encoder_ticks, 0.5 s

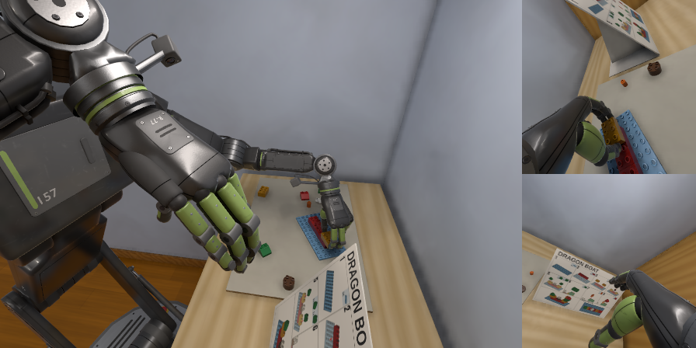R joints 106 27 -72 106 -106 103 -105, 462 -60 438, 0 0 -100, 100 0 0, 96, tips 15 -12 123, 21 106 124, 4 106 125, -13 107 122, -28 104 102. L joints 39 36 -15 55 70 -73 -64, 563 369 53, 1 0 -100, -64 77 -1, 42, tips 15 -18 124, 24 -75 125, 6 -75 125, -10 -43 56, -22 -41 51. Torso joints 445. Base. Camera 611 -230 648, -35 77 -54, 91 41 -1
3257,2355,1227,3258,846,3216,851,96,15,-12,123,21,106,124,4,106,125,-13,107,122,-28,104,102,2491,2455,1874,2673,2846,1212,1318,42,15,-18,124,24,-75,125,6,-75,125,-10,-43,56,-22,-41,51,445,0,0,2048

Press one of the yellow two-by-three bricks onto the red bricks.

3259,2356,1229,3261,848,3218,853,96,15,-12,123,21,106,124,4,106,125,-13,107,122,-28,104,102,2488,2459,1876,2686,2847,1203,1328,47,15,-15,124,24,-78,125,6,-78,125,-10,-43,56,-21,-41,52,444,0,0,2048
